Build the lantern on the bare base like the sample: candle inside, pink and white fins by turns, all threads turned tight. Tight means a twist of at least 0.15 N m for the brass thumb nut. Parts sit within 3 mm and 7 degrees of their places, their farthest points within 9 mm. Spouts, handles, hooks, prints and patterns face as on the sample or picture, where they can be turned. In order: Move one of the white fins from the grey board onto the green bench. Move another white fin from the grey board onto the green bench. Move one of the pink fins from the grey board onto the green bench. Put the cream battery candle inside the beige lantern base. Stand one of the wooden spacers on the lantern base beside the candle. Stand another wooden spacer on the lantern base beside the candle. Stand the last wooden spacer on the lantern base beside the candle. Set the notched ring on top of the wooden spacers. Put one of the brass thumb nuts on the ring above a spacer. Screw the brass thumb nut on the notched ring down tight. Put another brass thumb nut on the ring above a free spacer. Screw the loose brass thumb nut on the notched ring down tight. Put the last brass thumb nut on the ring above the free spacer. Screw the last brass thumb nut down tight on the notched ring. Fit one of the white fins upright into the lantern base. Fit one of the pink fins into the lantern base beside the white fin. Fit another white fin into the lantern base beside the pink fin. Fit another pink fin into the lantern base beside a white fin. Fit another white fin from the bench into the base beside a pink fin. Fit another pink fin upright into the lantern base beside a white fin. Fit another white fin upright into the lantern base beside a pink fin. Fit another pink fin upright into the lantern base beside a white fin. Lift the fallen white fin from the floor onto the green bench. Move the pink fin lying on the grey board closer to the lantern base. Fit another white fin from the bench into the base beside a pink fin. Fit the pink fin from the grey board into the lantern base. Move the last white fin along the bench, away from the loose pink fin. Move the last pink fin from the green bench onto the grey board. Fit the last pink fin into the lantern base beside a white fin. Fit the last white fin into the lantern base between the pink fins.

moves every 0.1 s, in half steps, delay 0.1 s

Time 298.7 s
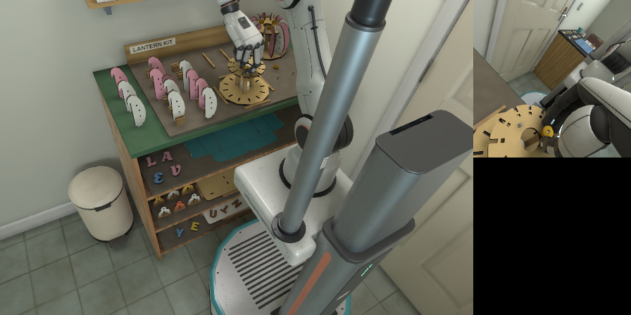C549 R518675518500600500570500429016t521547676i534584679m509583678r485560580l469559572e539576453

R502498499502496501500t500499500m500501500
R502498499502492501500t500499500i500502500m500502500
R502496499500486500500t500498500i500502500m500503500
R501494498500480500500t500497500i500504500m500504500
R501496496500462500500t500497500
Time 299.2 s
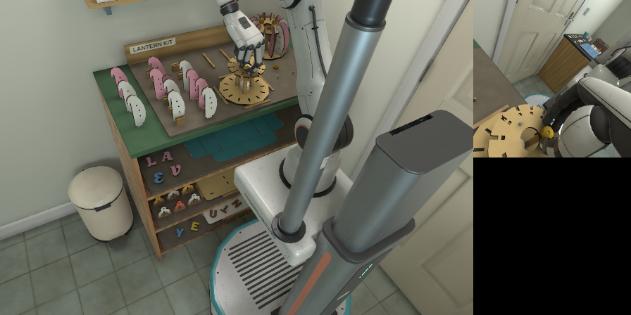C549 R518675518500600500577500436022t520544677i534588678m509586678r486559580l469559572e539575451

R501498496500438500500t501499500i500503500m500503500r500499503l500499502
R501498498500418500500r500499508l501497507
R502496499502404501500i499500500r501499507l500498505
R503496497502396501500m500501500l501496505
R503496497502394499500r500500503l501498504
